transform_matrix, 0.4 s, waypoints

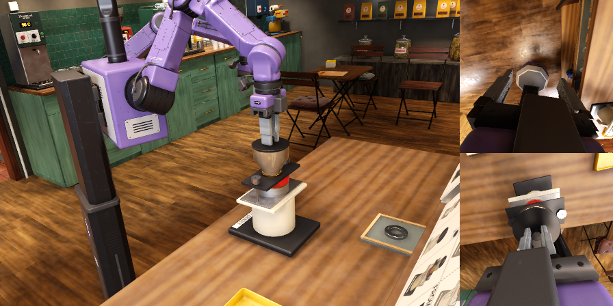R 262 -541 286, 0 0 -100, -94 -34 0, 20. L 586 35 254, 0 0 -100, 0 -100 0, 94. Base. Camera -288 -1295 633, 46 81 -38, 85 -52 -8
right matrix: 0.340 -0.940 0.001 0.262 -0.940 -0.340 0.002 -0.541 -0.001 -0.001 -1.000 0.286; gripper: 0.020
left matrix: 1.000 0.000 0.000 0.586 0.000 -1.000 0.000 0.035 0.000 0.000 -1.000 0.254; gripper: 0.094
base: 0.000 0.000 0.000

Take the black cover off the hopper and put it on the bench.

right matrix: 0.355 -0.935 -0.001 0.262 -0.935 -0.355 0.000 -0.540 -0.001 0.001 -1.000 0.308; gripper: 0.000
